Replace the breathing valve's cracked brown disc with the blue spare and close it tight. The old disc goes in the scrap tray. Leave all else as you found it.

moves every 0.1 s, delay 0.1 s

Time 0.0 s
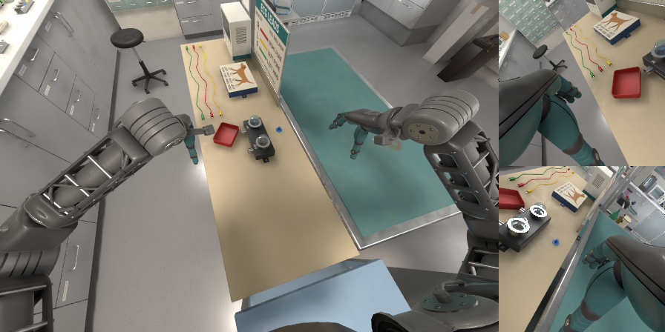C562 R574607332500600499470501595096t515488623i521606624m504606625r487607622e641602255 L459606326500600499530499405096t515512623i521394624m504394625r487393622e397586249

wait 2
Ri501500500r500489501
Ri502500500m501500500r500458494
Rm502500500r502436467
Rm502500500r503448447
Ri501500500r502476456
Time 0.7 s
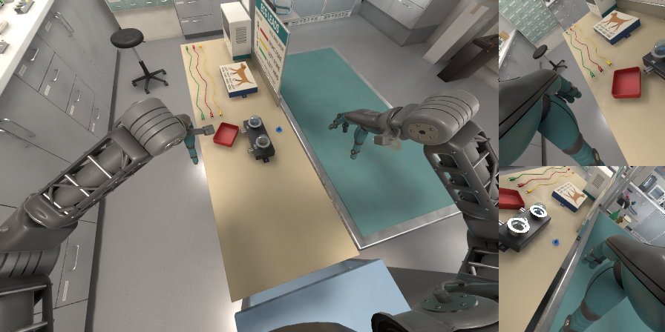C562 R574607332500600499470501595096t515488623i522605624m504606625r487579621e641602255 L459606326500600499530499405096t515512623i521394624m504394625r487393622e397586249

Rr501496478
Rr500499493
Rt500501500i500499500m500499500r500500495
R494501502500501500500t500512501i500485501m500488500
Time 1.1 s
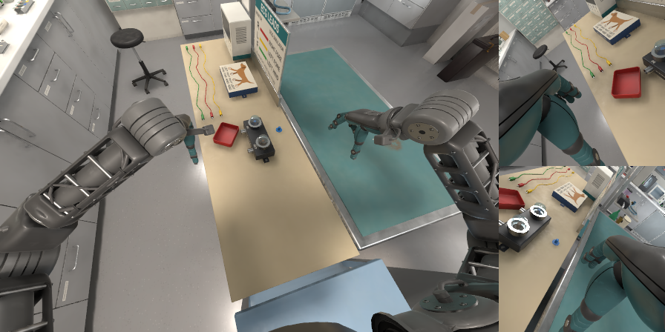C562 R574607332500600499470501595096t515488623i524605624m506606625r490540570e641602255 L459606326500600499530499405096t515512623i521394624m504394625r487393622e397586249

R486503506500502500500i500485501
R480503509500503500500t500514501i500488500m500488500e506472514
R479504509500504500500t500505500m500495500e505466516
R479505508501505500500t500504500m500495500e501471517
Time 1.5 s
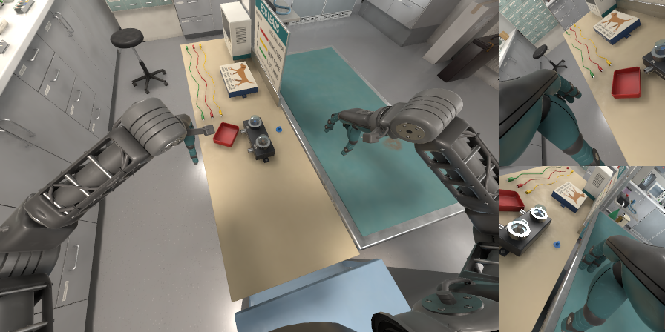C562 R570608333500600499472501596080t515499624i524591625m506596625r490540566e642595259 L460606326500600499530499405096t515512623i521394624m504394625r487393622e398586249

R479505509501505501500t500505500i500498500m500498500r500500499e492493520
R472507512500506501500t500512500i500495500m500495499r500500497e476525530
R461510516500508501500t500501500i500501500m500499500r501500500
R451511519500509500500t500497500i500502500r500500501
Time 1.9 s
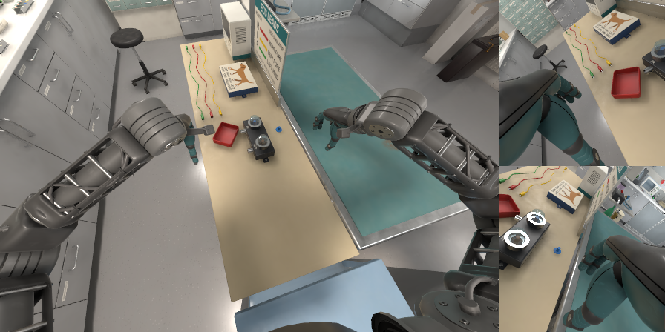C562 R559610338500600499481501598066t515507624i523587625m506590625r490540565e637593269 L460606326500600499530499405096t515512623i521394624m504394625r487393622e397586250

R450512520500509500500
R450511520500509500500
R451511519501509500500
R453511519501509500500
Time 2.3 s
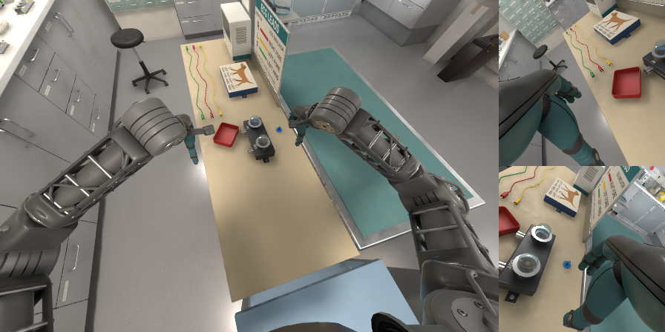C562 R541615345500600499492501600069t515505624i523589625m506589625r490540566e614607286 L459606326500600499530499405096t515512623i521394624m504394625r487393622e398586249

R457511518501509500500
R465509514500507500500
R475506510500505500500
R486504506
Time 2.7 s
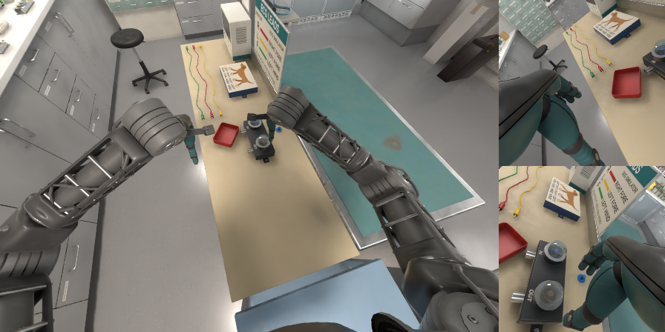C562 R519619354500600500507500600070t515505624i523589625m506589625r490540566e594610295 L459606326500600499530499405096t515512623i521394624m504394625r487393622e398586249

hold
R499500500
hold
R500500500t500501500i500499500m500499500
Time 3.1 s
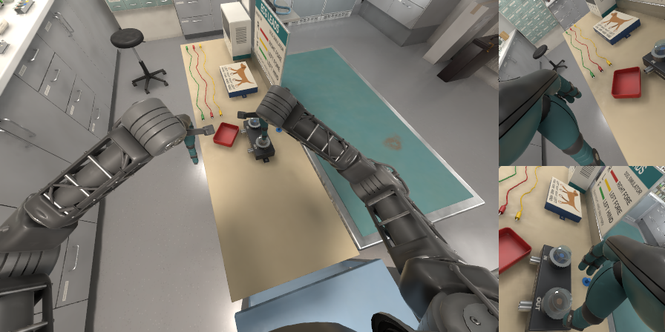C562 R515620355500600500509500600070t515505624i523589625m506589625r490540566e590610296 L460606326500600499530499405096t515512623i521394624m504394625r487393622e397586249

R500502500500504500500t500504500i500497500m500498500
R501506500500510500500t500510500i500494500m500495499r500500498
R500510500500517500500t500501500i500499500m500499500r501500500
R500513500500523500500t500498500r500500501
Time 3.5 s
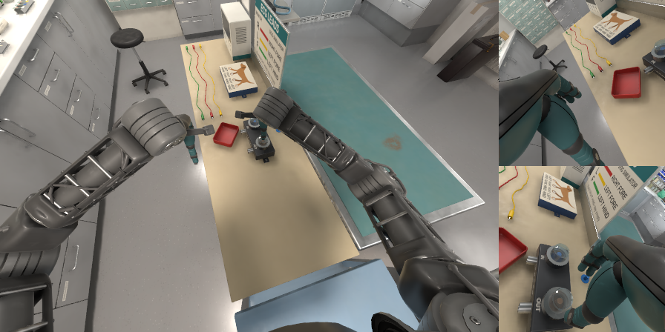C562 R516621355500600500516500599064t515508624i523586625m506587625r490540566e588611296 L460606326500600499530499405096t515512623i521394624m504394625r487393622e397586249

R500514500500526500500t500495500i500503500r500500501e482502503
R498515500500525500500e493481512
R498514501500525500500e502456522
R500514502500527500500e500447523
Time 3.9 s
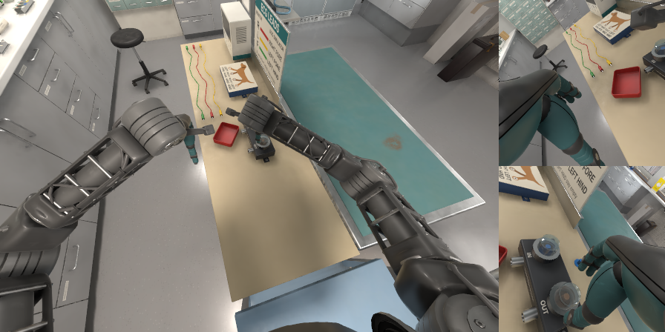C562 R515628355500600500553500584066t515506625i523588625m506588625r490540566e582609299 L459606326500600499530499405096t515512623i521394624m504394625r487393622e398586250

R501516501500528500500e492455518
R500518500499528500500e485466512
R500519499499528501500e482476508
R500518500500528501500e478483506
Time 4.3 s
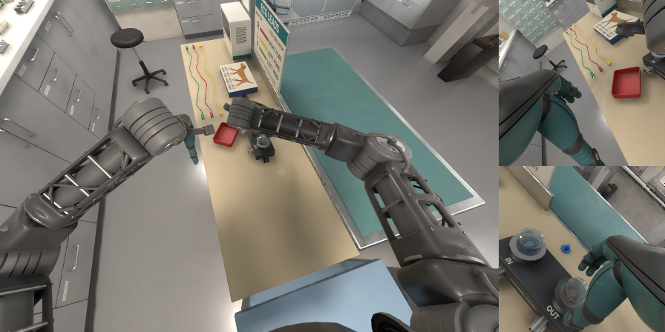C562 R515636356500600500583500555067t515506625i523588625m506588625r490540566e579590307 L459606326500600499530499405096t515512623i521394624m504394625r487393622e398586250

R500516500500524500500t500511500i500489500m500489500e481490503
R500512500500518500500t500512500i500487500m500488500e484495502
R500508500500512500500t500511500m500489500e490497501
R499504499t501508499i500497500m500497499r500500499e495496501
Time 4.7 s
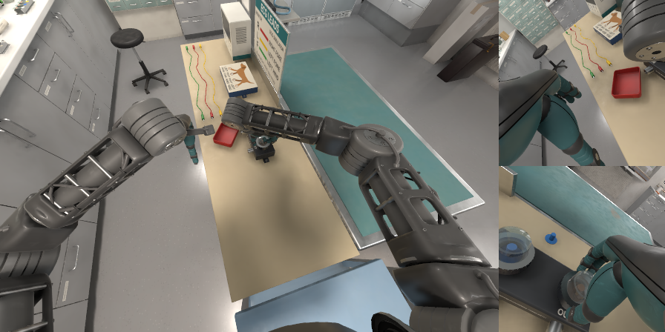C562 R516641356500600501597500525054t514512625i524580625m506581626r490540566e572585308 L460606326500600499530499405096t515512623i521394624m504394625r487393622e398586249

Rt503526495i499490499m500490497r500500497e498495501
Rt506542488i498482497m500482494
Rt505543487i498479496m500479494r500500497
Rt505545485i497475495m500475493r500500497e501499500
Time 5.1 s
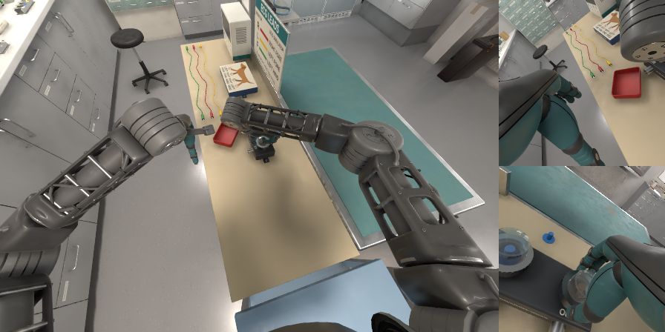C562 R516642356500600501597500523051t515515624i524581625m506581625r490540564e570583308 L459606326500600500530499405096t515512623i521394624m504394625r487393622e398586249

hold
Rr500500497
Rr500501497
Rt505542486i497477495m499478493
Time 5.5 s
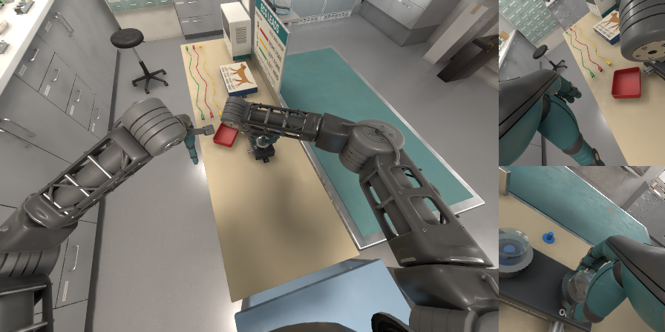C562 R516642356500600501597500523051t515514625i524580625m506580625r490540560e570582308 L460606326500600500530499405096t515512623i521394624m504394625r487393622e397586249

R499503499499497500500t505540488i497478496m499479494r500501497e501497500
R499503499499492500500t504538489i497479496m500480495e504491501
R499502499500487500500t504536490i498480496r500501498
R499502499500481500500m501481495e515491500
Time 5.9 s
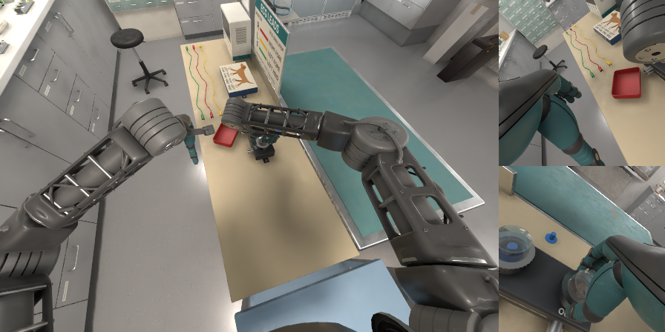C562 R516642356500600500596500529051t517514625i523580625m505580625r490541557e571580309 L460606326500600500530499405096t515512623i521394624m504394625r487393622e397586249

R499502500500472500500t500537489r500501499
R498502501500462501500t497538489i499479496r500501499
R498502501500451501500t497540488i499478496m501480495e538488496
R498502500500444500500t498541487i499477496m501479494e545493492
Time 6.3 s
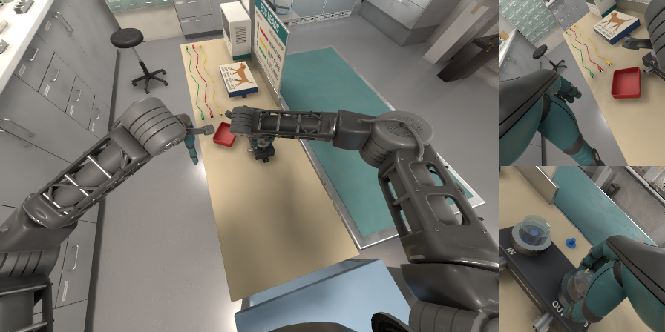C562 R516642356500600500574500567051t517514624i523580625m505580625r490543556e579576309 L460606326501600499530499405096t515512623i521394624m504394625r487393622e397586249

R498501499500442500500t502541487i498478496
R499501499500442500500t505540488i497480496m500479494
R499501498501442500500t506539489m499480494e545496483
R499501498501446500500t506538490i497482497
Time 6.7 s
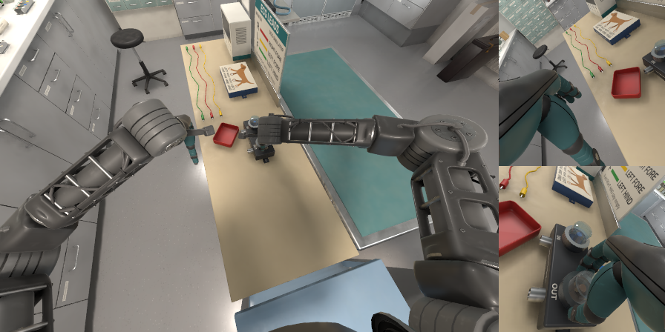C562 R516642356501600499500501600051t512514624i524579625m506580625r490543555e599574304 L460607326501600500530499405096t515512623i521394624m504394625r487393622e397586249

R499501499500452501500t506537490i498482497m500481495e525495488
R500502499500457501500
R500502498501461500500m501482495
R499502498501464500500
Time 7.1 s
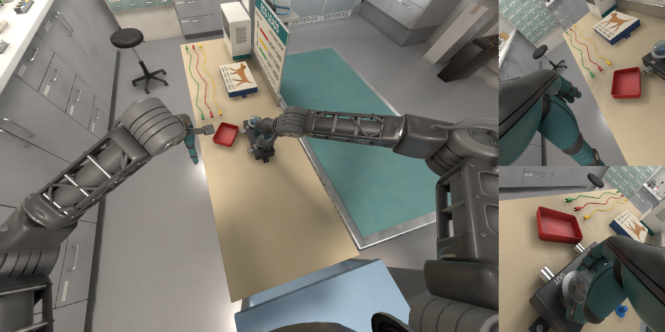C562 R516642356500600500437501577051t515513624i524579625m506580625r490543555e610571299 L460606326501600500530499405096t515512623i521394624m504394625r487393622e397586249

R499502499500466500500
R500502499500467500500
R499502499500467500500
R499502499500466500500e491525503
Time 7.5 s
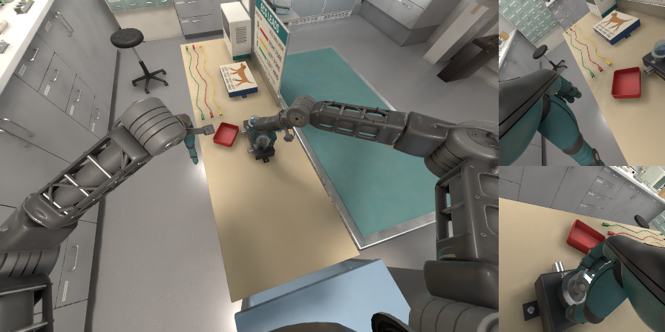C562 R516642356501600500408501539051t515513624i524579625m506579625r490543555e611572299 L460606326500600500530499405096t515512623i521394624m504394625r487393622e397586249

R500502499501464500500e486533504
R500503499501457500500e475534507
R500503499500449500500
R500504499500445500500t503539489i498481496
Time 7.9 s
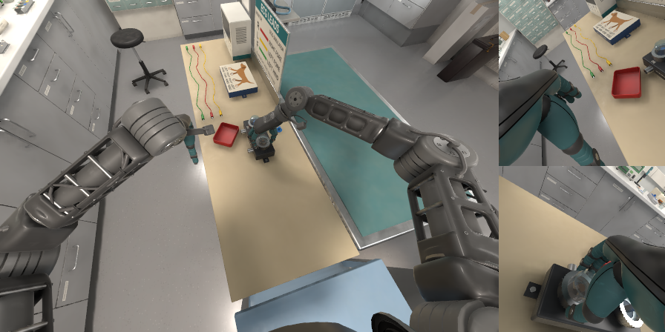C562 R516642356500600500402500481051t515513624i524579625m506579625r490543555e604584301 L459606326500600499530499405096t515512623i521394624m504394625r487393622e397586249

R500504499500445500500t502533492i498483497m500484496
R500503498500462500500t500514498i499493499m500493498
R500503498500484499500t500499500i500501500m500501500
Rt500498500i500503500m500503500
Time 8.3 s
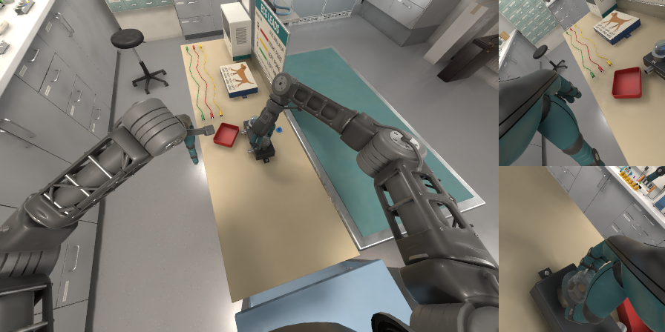C562 R515642356499600500430499428052t516513624i524579625m506579625r490543555e584587306 L459606326500600500530499405096t515512623i521394624m504394625r487393622e398586249

R501503499500500500500t500496500i500505500m500505500
R501503500501518500500t500494500i500508500m500507500r500498504e522501496
R500501500501540500500t500496500i500503500m500505500r500499505
R502499500500551500500t500499500m500501500r500499505e554499484
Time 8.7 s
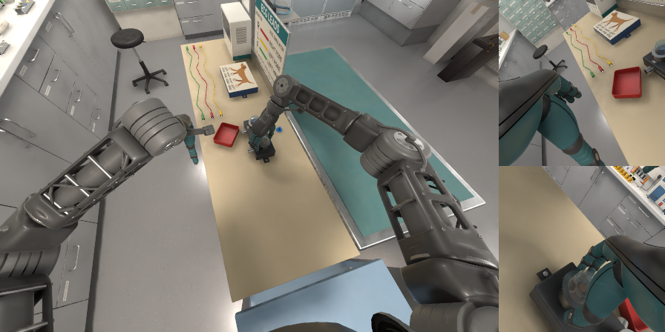C562 R515642356501600500420501441064t515507624i524586625m506586625r490542557e587587306 L459606326500600500530499405096t515512623i521394624m504394625r487393622e398586249

R501499500500552501500t500502500i499498500r500499506
R499499500501548502500r500499505
R499498500501542502500r500499504e530488487
R500498499501538501500r500500502
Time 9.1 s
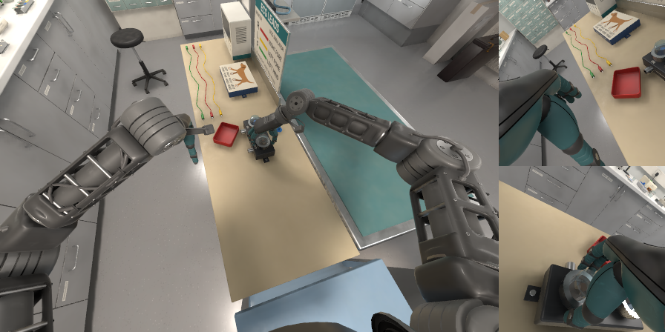C562 R516642356501600500400501502063t515507624i524585625m506586625r490541564e606585300 L460606326501600500530499405096t515512623i521394624m504394625r487393622e397586249

R500498500500536501500t500501500
R499500499500536501500r500500501
R499500499500536500500
R499499500500537500500
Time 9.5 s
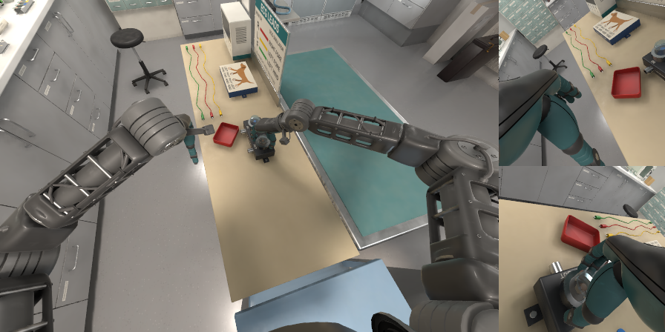C562 R516642355501600500420500560062t515508624i523585625m506586625r490540566e613581297 L460606326500600499530499405096t515512623i521394624m504394625r487393622e397586249

R499500500500540501500
R499500500500543501500
R499500500500548500500
R499500501500553500500
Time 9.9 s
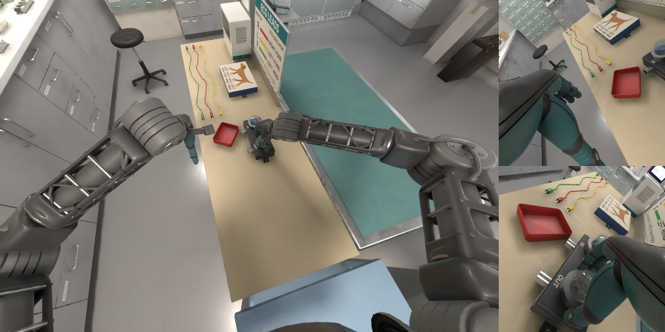C562 R516642355500600500470500595062t515508624i523585625m506586625r490540566e610582299 L460606326500600499530499405096t515512623i521394624m504394625r487393622e397586250

R499500501500556500500
R500500500500556500500e453509515
R500501499499556499500
R500501500499554499500t500505500i500495500m500495500
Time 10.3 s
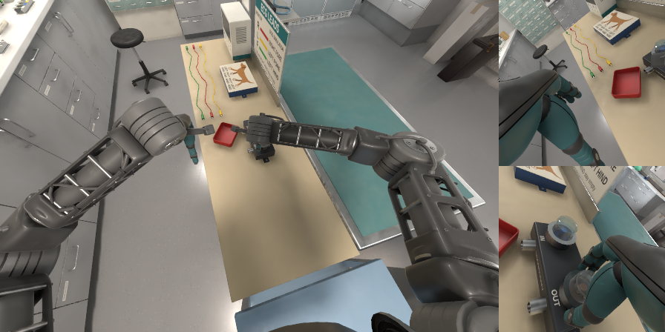C562 R516642356499600501549500587062t515508624i523585625m506586625r490540566e593587304 L459606326500600499530499405096t515512623i521394624m504394625r487393622e398586250

R500501499499535499500
R500501498499513499500t500505500i500495500m500495500
Rt499504500i501500500m501500500
R500501499500497500500t500514499i499493500m500494499r500500499
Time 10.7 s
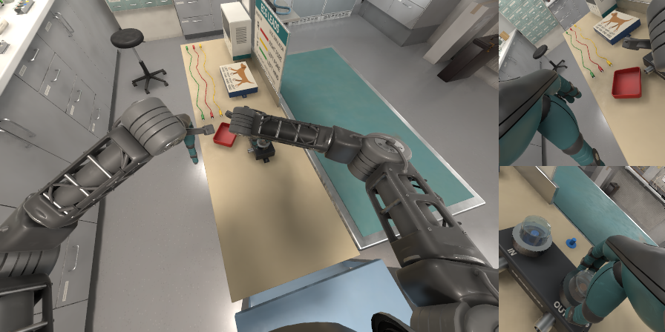C562 R516642356500600500580500560055t516512624i524582625m506582625r490540566e580591306 L460606326500600500530499405096t515512623i521394624m504394625r487393622e398586249

R500500499500479500500t502531493i498485498m500486496r500500497e519492499
R500500500500458500500t504544485i498476495m499477493
R501500500500446500500t504542486i498476495r500500497
R501499500500444500500t503543485i498475495m500476494r500500497e548487488
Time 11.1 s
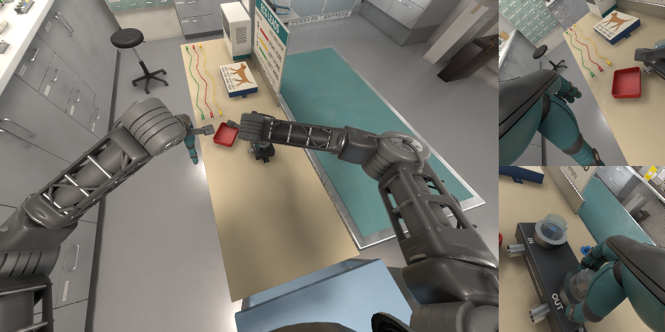C562 R515642356500600500549500587051t516515624i524581625m505581625r490540563e588588306 L460606326500600499530499405096t515512623i521394624m504394625r487393622e397586249

R500499500500444500500t503540488i498477496m500479495
R500499500500444500500t501534491i498481497m501482496r500500497
R500499500501448500500t501526494i498485498m501486497r500501497e531491486
R499500500501454501500t500518497i498490499m501491498e522488490
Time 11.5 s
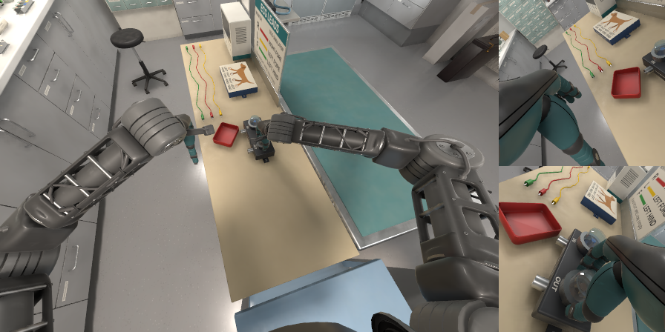C562 R516642355501600499469501595051t516515625i524581625m506581625r490541560e606584300 L460606326501600500530499405096t515512623i521394624m504394625r487393622e397586249

R500500500500458501500t500511499i499493500m500494499r500501497
R500500500500461501500t500508499i499495500m500495499
R500500501500463500500t500510499i499494500r500501498
R500500501500464500500t501519497i499490499m501491498r500501500
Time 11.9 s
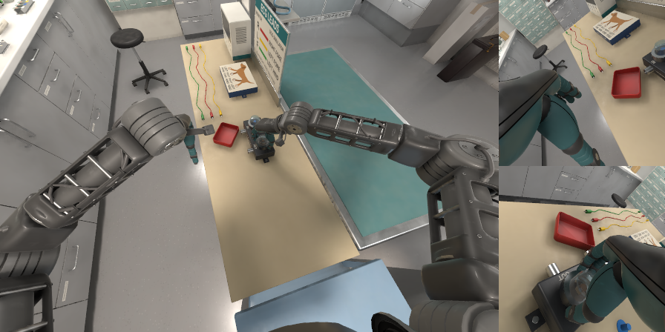C562 R516642355500600500420500560053t515513624i524581626m506581625r490542557e613580297 L460606326500600500530499405096t515512623i521394624m504394625r487393622e397586249

R500500500500464500500t502531493i499484497m500485496
R500500500500464500500t503544486i498477495m500479494
R500501501500462500500e480518507
R500501500500456500500t503541488i498479496m500480495r500500499
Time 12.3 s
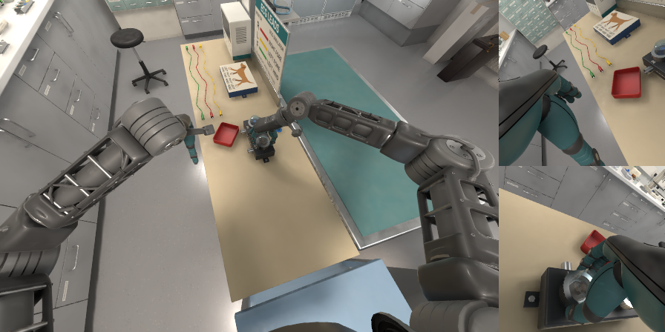C562 R516642356501600500401501510051t516514624i524580625m506580625r490543557e609583299 L460606326500600500530499405096t515512623i521394624m504394625r487393622e397586249

R500501500500450500500t502536491i498482497m500483496
R500502500500446499500t501529493i498485498m500486497r500501499
R499502499500448499500t500522496i498489499m501490498
R499502499500467500500t500516498i499491499m501493499
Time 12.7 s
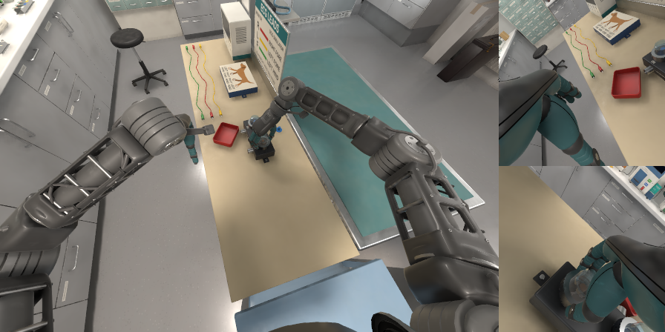C562 R516642356500600500420500440051t516514624i524580625m505580625r490543556e592588304 L460606326500600500530499405096t515512623i521394624m504394625r487393622e398586249

Rt499513498i499493499m501495499
R500502499500498499500t499512499i499494500
Rt499518498i499492499m500493499
Rt501527495i499488498m500489498r500499501
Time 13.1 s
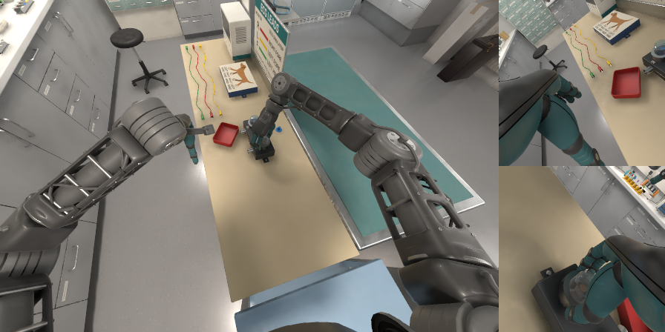C562 R515642356499600500433499426053t516512624i524580626m506580625r490544556e583588307 L460606326500600499530499405096t515512623i521394624m504394625r487393622e397586249

R500500500500500500500t502540489i498481496m500483495
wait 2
Rr500501499
Rt502533492i498484497m500485496
R499501499t500514498i499493499m500494499r500500499
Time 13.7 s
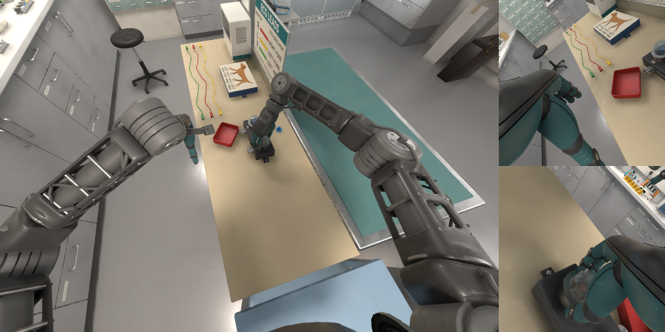C562 R516642356499600500433499426051t516514624i524579625m506580625r490543556e583588307 L460606326500600499530499405096t515512623i521394624m504394625r487393622e397586249

R499502499500500499500t500499500i500501500m500501500r500499501
Rt500497500i500503500m500503500
R500502500500502499500t500496500i500505500m500505500
R500501500500519500500t500496500i500506500m500506500r500499504
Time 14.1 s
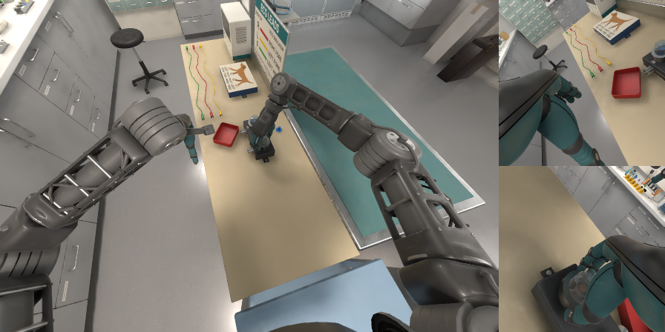C562 R515642356500600500433500426055t516511624i524581625m506581625r490542556e583588307 L460606326500600500530499405096t515512623i521394624m504394625r487393622e397586249

R501499501500541500500t499497500i500503500m500503500r500499505
R503499501500552500500t500499500r500498506e555501483
R502499500501552501500t500501500m500499500r500499505
R500499500501548501500r500499504
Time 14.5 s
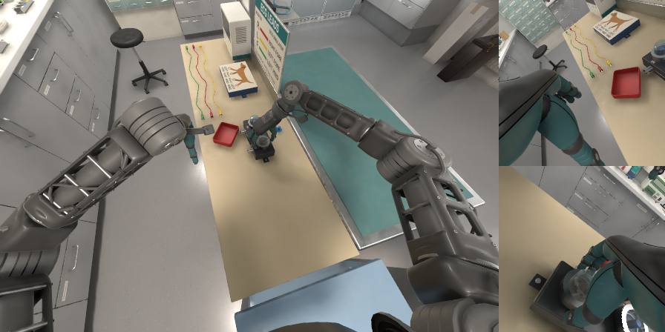C562 R516642356501600500406501466064t515507624i524585625m506586625r490541561e597589303 L460606326501600499530499405096t515512623i521394624m504394625r487393622e397586249

R499499500500543502500e530490487
R499498500500539502500
R500499500500538501500r500500501
R500500499500537501500e509498495
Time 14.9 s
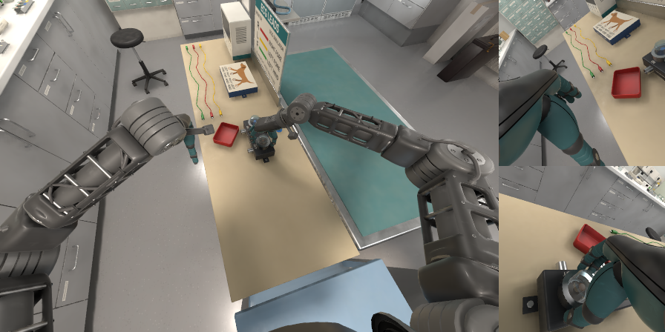C562 R516642356501600500407501538062t515508624i524585625m506585625r490540565e611585297 L460606326501600500530499405096t515512623i521394624m504394625r487393622e397586249

R499500499500537501500
R500500499500539500500
R500500500500541500500
R499500501500544501500
